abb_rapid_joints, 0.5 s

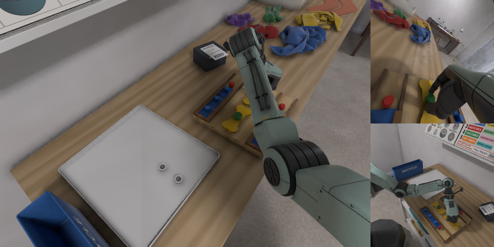R joints 34 46 65 -37 -100 67, 594 -484 57, -1 0 -100, -36 -93 1, 12, tips 15 33 149, 23 75 149, 8 54 84, -13 50 75. Torso joints 514. Base. Camera 362 101 573, 47 -42 -78, -69 -72 -3
MoveAbsJ [33.7,46.3,65.4,-37.0,-100.0,66.6], vmax, fine, tool0;
g_MoveTo 12.3;
Set_thumb [14.9,33.3,148.8];
Set_index [23.3,75.5,149.3];
Set_middle [8.4,53.9,84.1];
Set_ring [-13.4,50.3,74.6];
Set_torso [514.0];
Set_base [0.0,0.0,0.0];

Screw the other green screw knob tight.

MoveAbsJ [33.7,46.4,65.4,-37.0,-100.0,66.6], vmax, fine, tool0;
g_MoveTo 18.9;
Set_thumb [11.3,30.3,148.9];
Set_index [27.5,81.2,150.0];
Set_middle [8.4,53.9,83.3];
Set_ring [-13.4,50.3,73.9];
Set_base [0.2,0.0,0.0];
